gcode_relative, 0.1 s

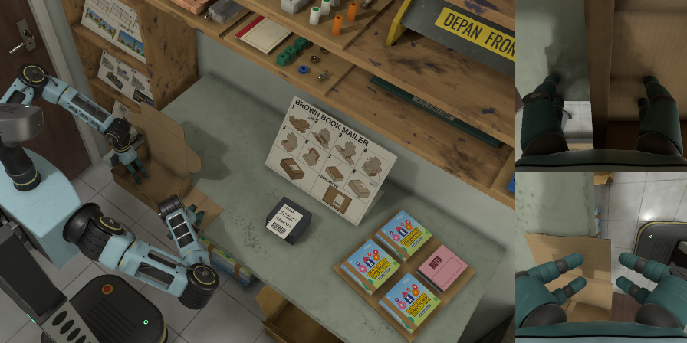R 367 -235 17, 26 0 -97, -97 -1 -26, 40, tips 19 -28 112, 19 28 113, -19 28 113, -19 -28 113. L 415 111 14, 0 -2 -100, 1 -100 2, 112, tips 19 66 131, 19 -65 131, -19 -66 131, -19 66 131. Base. Camera -183 -880 1541, 48 33 -82, 61 -79 4

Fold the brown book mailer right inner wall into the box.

T1 G91 G1 X0.0 Y0.0 Z0.0 A0.0 B0.0 C0.0 S39.9
T2 G91 G1 X0.0 Y0.0 Z0.0 A0.0 B0.0 C0.0 S111.3
